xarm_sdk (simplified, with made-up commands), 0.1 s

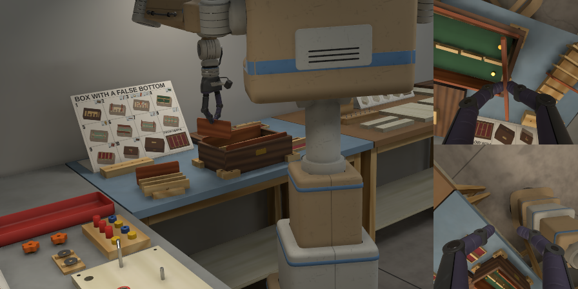R 292 -236 1073, 0 -1 -100, -99 16 0, 34, tips 0 -25 146, 0 25 147. L 301 304 1000, 0 1 -100, -77 64 1, 0, tips 0 8 145, 0 -8 145. Base. Camera -1376 326 1381, 96 -2 -27, -4 -100 -7
right.set_servo_cartesian([291.9, -236.4, 1073.0, -179.8, -0.3, -99.3])
right.set_gripper_position(230)
right.move_thumb(0.0, -25.5, 146.0)
right.move_index(0.0, 25.2, 146.8)
left.set_servo_cartesian([300.6, 304.2, 1000.3, 179.6, 0.4, -129.8])
left.set_gripper_position(0)
left.move_thumb(0.0, 7.8, 144.6)
left.move_index(0.0, -7.9, 145.3)
base.move(0.0, 0.0, 0.0)

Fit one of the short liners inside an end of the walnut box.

right.set_servo_cartesian([291.8, -236.9, 1072.8, -179.9, -0.2, -99.3])
right.set_gripper_position(231)
right.move_thumb(0.0, -26.3, 146.7)
right.move_index(0.0, 26.0, 147.0)
left.set_servo_cartesian([307.1, 284.0, 996.1, 179.5, 0.3, -135.8])
left.move_thumb(0.0, -18.6, 127.8)
left.move_index(0.0, 30.0, 117.3)
base.move(0.0, -0.1, 0.0)
